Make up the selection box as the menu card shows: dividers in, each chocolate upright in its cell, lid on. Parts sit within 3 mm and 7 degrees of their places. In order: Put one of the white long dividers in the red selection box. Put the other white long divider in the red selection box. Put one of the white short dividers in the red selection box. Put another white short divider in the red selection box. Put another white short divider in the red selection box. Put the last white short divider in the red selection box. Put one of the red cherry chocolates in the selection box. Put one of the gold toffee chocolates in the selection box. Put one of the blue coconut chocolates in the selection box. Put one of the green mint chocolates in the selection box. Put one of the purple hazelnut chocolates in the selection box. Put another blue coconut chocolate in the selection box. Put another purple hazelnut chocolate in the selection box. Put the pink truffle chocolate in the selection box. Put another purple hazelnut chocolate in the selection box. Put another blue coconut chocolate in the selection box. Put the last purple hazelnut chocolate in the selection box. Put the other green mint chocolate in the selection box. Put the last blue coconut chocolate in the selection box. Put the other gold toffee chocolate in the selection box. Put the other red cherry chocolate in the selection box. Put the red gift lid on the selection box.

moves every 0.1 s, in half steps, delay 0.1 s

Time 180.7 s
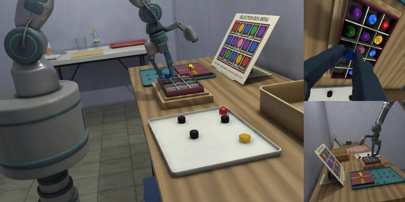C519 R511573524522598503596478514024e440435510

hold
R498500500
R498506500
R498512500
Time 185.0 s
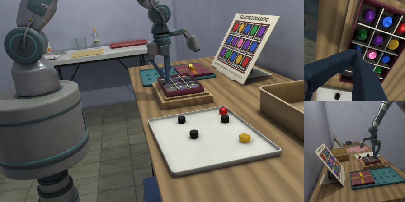C519 R505575522500600500599500514000e445438510

R537464424502500496500
R543486407499500494500
R547498401499500494500
R545498401499500494500
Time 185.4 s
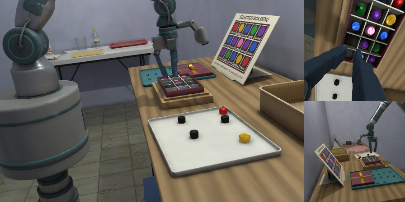C519 R513569506503600501599497514032e443437503

R545498401499500492500
R545496401499500492500
R545498401499500492500
R547498401499500494500
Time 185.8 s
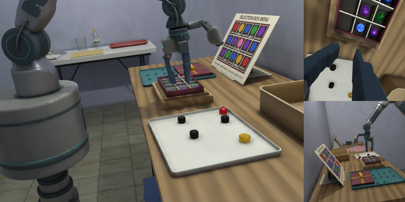C519 R523569485507600502599492514035e447440493

R545498403499500494500
R545496403499502492500
R545496403499502492500
R545496401499500492500
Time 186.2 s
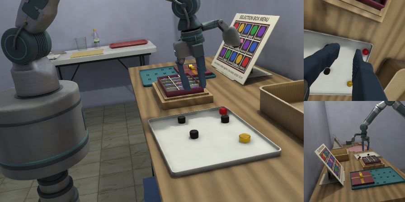C519 R533569465512599502598488513035e452445483

R547498403499500492500
R545496403499500492500
R545496403499500492500
R545498401499500492500
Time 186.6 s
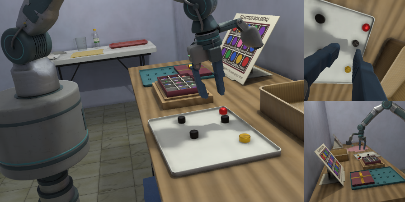C519 R544569441517599503598483514035e458454470

R545504403499500492500
R543512407499500494500
R535536422499500494500
R526560439499500494500
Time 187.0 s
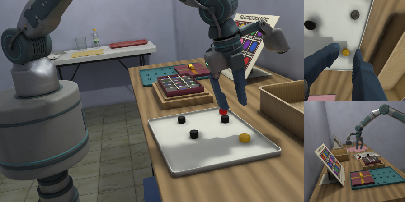C519 R553573422520598504597479514035e464467459

R515564464
R505550487
R500524500
hold
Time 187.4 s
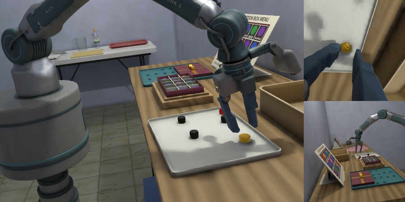C519 R555583417522598503597478514035e467475455

hold
R496498500
hold
hold
R496496502
